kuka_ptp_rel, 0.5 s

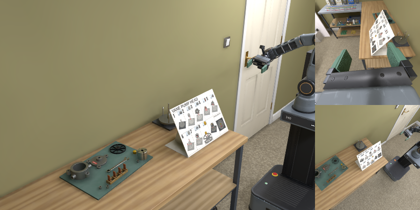R joints 86 -11 133 80 77 51, 261 -285 400, 96 -3 -26, 0 -99 14, 94. Torso joints 572. Base. Camera 2125 635 1097, -64 -63 -43, -69 72 -2

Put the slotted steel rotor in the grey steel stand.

SET_base({forward 0.0, left 0.0, turn_left 12.44})
